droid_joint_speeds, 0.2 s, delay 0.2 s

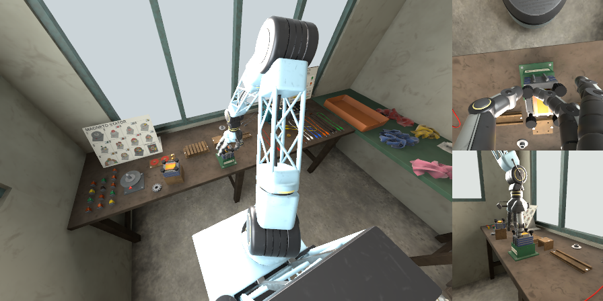R joints 28 34 15 117 -17 30 -78, 612 -153 152, 0 0 -100, 20 98 0, 18, tips 0 -22 176, 30 99 175, 0 20 178, -30 100 175. Torso joints 557. Camera 11 171 925, 59 -27 -76, -42 -91 0

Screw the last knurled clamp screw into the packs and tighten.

[0.00, 0.00, 0.00, -0.01, 0.00, 0.01, 0.01, 0.87, 0.000, -0.018, 0.005, 0.000, 0.006, -0.002, 0.000, 0.028, 0.008, 0.000, 0.000, 0.000, 0.000]
